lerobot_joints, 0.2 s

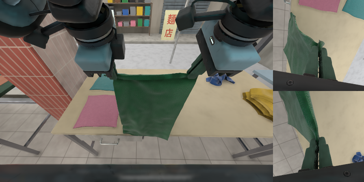R joints 138 43 -78 125 104 -101 -5, 372 -162 1246, 39 0 -92, 92 -2 39, 4. L joints 139 27 -81 118 104 -98 1, 372 68 1244, 38 -1 -92, 92 -2 38, 4. Torso joints 475. Base. Head 0 45. Camera 147 0 1398, 71 0 -71, 0 -100 0
{"right_j1.pos": 137.8, "right_j2.pos": 42.9, "right_j3.pos": -78.1, "right_j4.pos": 125.0, "right_j5.pos": 104.5, "right_j6.pos": -100.8, "right_j7.pos": -5.0, "right_grip.pos": 4, "left_j1.pos": 139.2, "left_j2.pos": 26.5, "left_j3.pos": -80.7, "left_j4.pos": 117.6, "left_j5.pos": 104.0, "left_j6.pos": -97.5, "left_j7.pos": 1.4, "left_grip.pos": 4, "t1.pos": 475.0, "forward.pos": 0.0, "left.pos": 0.0, "turn_left.pos": 0.0, "pan.pos": 0.0, "tilt.pos": 45.0}

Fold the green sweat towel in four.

{"right_j1.pos": 134.9, "right_j2.pos": 43.4, "right_j3.pos": -80.4, "right_j4.pos": 125.5, "right_j5.pos": 100.8, "right_j6.pos": -98.6, "right_j7.pos": -5.8, "right_grip.pos": 0, "left_j1.pos": 136.3, "left_j2.pos": 26.7, "left_j3.pos": -82.7, "left_j4.pos": 117.8, "left_j5.pos": 100.8, "left_j6.pos": -96.0, "left_j7.pos": 1.1, "left_grip.pos": 1, "t1.pos": 474.9, "forward.pos": 0.0, "left.pos": -0.1, "turn_left.pos": 0.0, "pan.pos": 0.0, "tilt.pos": 45.1}
